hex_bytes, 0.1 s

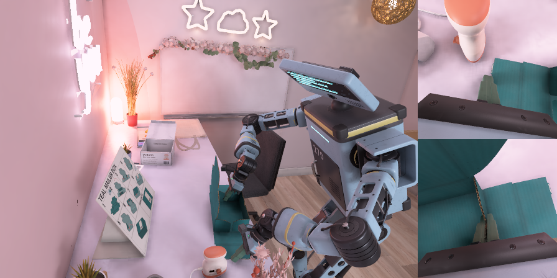R 123 814 1144, -43 90 -2, -6 0 100, 3. L 140 823 779, -58 82 -5, -6 2 100, 0. Base. Camera 839, 2 40 92, 100 -5 0

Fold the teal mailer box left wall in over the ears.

800800800800800800FFF8228047D179F7F47B8FFF800800800
